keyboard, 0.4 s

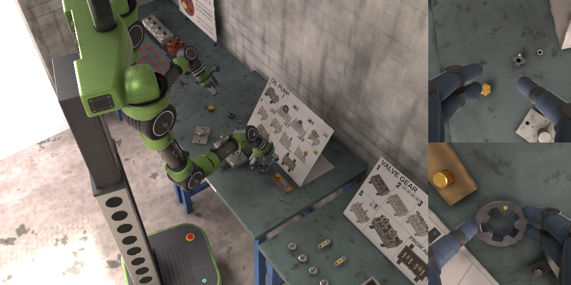R 93 1626 1295, 1 100 1, -99 1 -12, 48, tips 0 -32 145, 12 32 147, -12 32 147. L -102 1484 1654, 41 87 28, 28 17 -94, 38, tips 0 28 146, 12 -27 147, -12 -27 147. Base. Camera 2517, -6 75 66, 100 8 0

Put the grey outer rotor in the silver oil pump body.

R> a39 r63 w32 i8 q11 l9 x15
